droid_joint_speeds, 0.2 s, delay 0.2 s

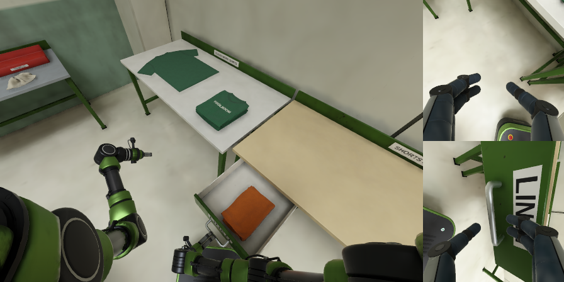R joints -83 5 56 -13 -71 133, 227 25 718, 59 -58 -56, 40 -39 83, 44, tips 0 -31 145, 12 30 147, -12 30 147. L joints 35 11 87 49 -92 56, 578 427 931, 51 6 -86, 13 -99 0, 43, tips 0 31 146, 12 -30 147, -12 -29 147. Torso joints 729. Base. Head 4 53. Camera 107 8 1727, 60 5 -80, 8 -100 0

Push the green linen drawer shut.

[0.11, 0.01, -0.16, -0.04, 0.17, -0.06, 0.65, 0.000, 0.000, 0.000, 0.000, 0.000, 0.000, 0.000, 0.000, 0.000, 0.00, 0.00, 0.00, 0.00, 0.00, 0.00, 0.65, 0.000, 0.000, 0.000, 0.000, 0.000, 0.000, 0.000, 0.000, 0.000, 0.000, 0.000, 0.000, 0.00, 0.00, 0.00]
